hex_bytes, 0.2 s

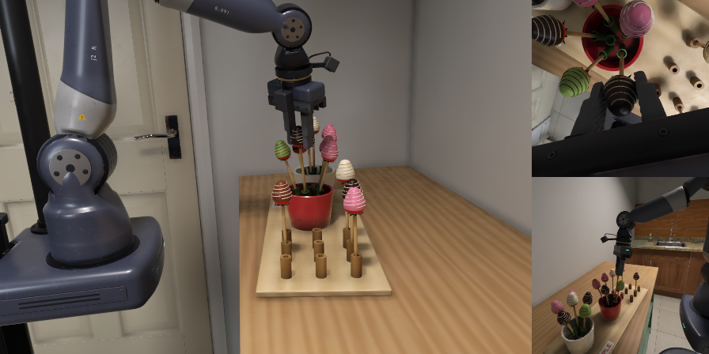R 62 153 851, 7 97 25, 68 13 -72, 32. Base. Camera 371, -1 26 97, 100 5 0

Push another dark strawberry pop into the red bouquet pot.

805809922800800800B9D800800800
